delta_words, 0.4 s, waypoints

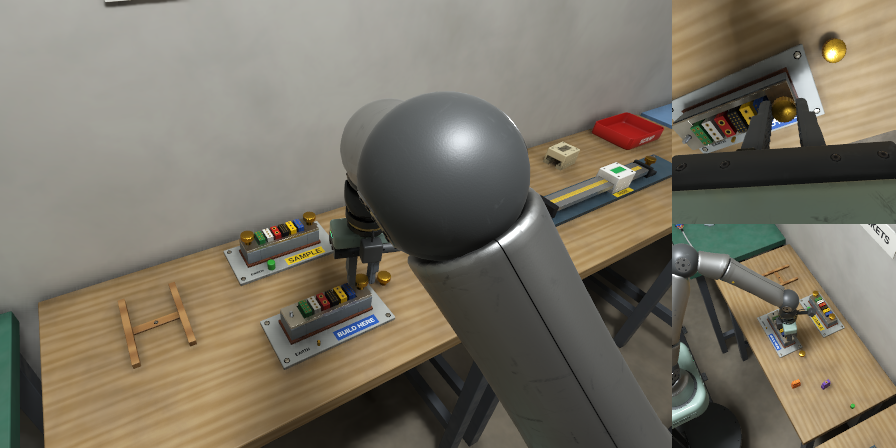R 62 555 531, 0 100 1, 98 0 21, 25. Camera 632, 2 64 77, 100 -3 0

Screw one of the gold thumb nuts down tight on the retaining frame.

R right 1 tipaway 0 open 15
